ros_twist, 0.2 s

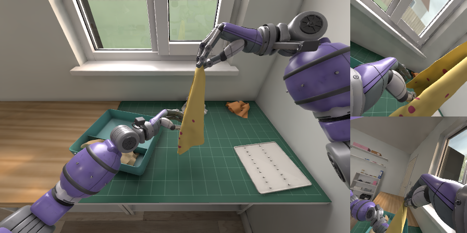R 513 -38 393, -17 70 -69, 21 71 67, 0, tips 13 42 125, 19 51 126, 5 47 125, -13 47 122. L 536 -5 164, 10 -96 -27, -100 -10 0, 40, tips 15 -19 124, 21 -74 125, 4 -74 125, -12 -75 121. Base. Head 4 42. Camera 170 6 520, 74 5 -67, 7 -100 0

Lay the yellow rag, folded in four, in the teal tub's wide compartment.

right_twist: {linear: {x: 0.000, y: 0.000, z: 0.000}, angular: {x: 0.00, y: 0.00, z: 0.00}}
right_gripper: {position: 0.000}
right_thumb: {thumb_x: 0.000, thumb_y: 0.000, thumb_z: 0.000}
right_index: {index_x: 0.000, index_y: 0.000, index_z: 0.000}
right_middle: {middle_x: 0.000, middle_y: 0.000, middle_z: 0.000}
right_ring: {ring_x: 0.000, ring_y: 0.000, ring_z: 0.000}
left_twist: {linear: {x: 0.000, y: -0.006, z: 0.000}, angular: {x: -0.02, y: 0.00, z: 0.02}}
left_gripper: {position: 0.040}
left_thumb: {thumb_x: 0.000, thumb_y: 0.000, thumb_z: 0.000}
left_index: {index_x: 0.000, index_y: 0.000, index_z: 0.000}
left_middle: {middle_x: 0.000, middle_y: 0.000, middle_z: 0.000}
left_ring: {ring_x: 0.000, ring_y: 0.000, ring_z: 0.000}
cmd_vel: {linear: {x: 0.000, y: 0.000}, angular: {z: 0.00}}
head: {pan: 0.00, tilt: 0.00}
